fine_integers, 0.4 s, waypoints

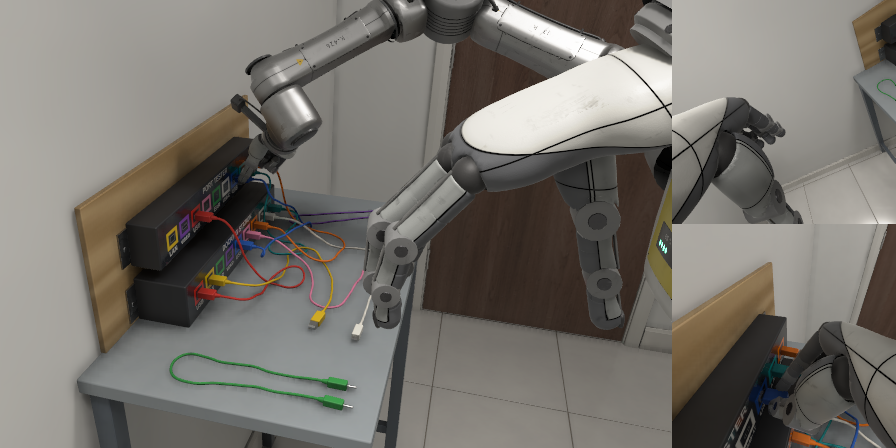R 779 -333 147, 56 -11 -82, -18 -98 1, 1, tips 17 38 134, 17 63 135, 7 49 67, -12 47 60. L 460 403 397, 0 0 -100, -100 0 0, 104, tips 9 10 133, 25 -112 135, 6 -113 135, -11 -113 131. Base. Camera 535 696 585, 6 -89 -46, -100 -9 4
77882,-33302,14712,29297,-2569,9137,146,1658,3832,13364,1707,6342,13477,722,4853,6736,-1158,4711,6002,46034,40286,39722,-22212,22215,6,10370,877,991,13309,2491,-11246,13485,648,-11255,13531,-1139,-11324,13129,0,0,0

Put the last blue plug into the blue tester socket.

78834,-33529,14444,29274,-2604,9290,0,2161,7745,11260,2511,2524,11275,717,4861,6739,-1157,4719,6004,46264,40331,39621,-22219,22219,19,10370,877,990,13309,2492,-11246,13485,648,-11255,13531,-1140,-11325,13129,3,-3,3
